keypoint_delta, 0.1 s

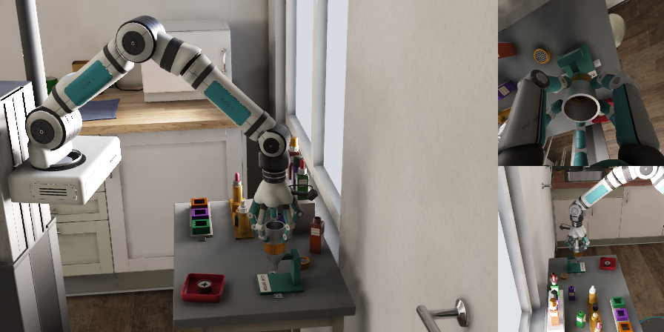R 52 807 1531, 0 100 0, -95 0 -31, 57, tips 0 -37 145, 35 -11 146, 21 29 145, -22 29 146, -35 -12 146. Camera 968, -1 38 93, 100 2 0

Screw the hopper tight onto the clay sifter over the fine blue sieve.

R500500500485500532514500467t500499501i502499500m501501501r499501501l499500500
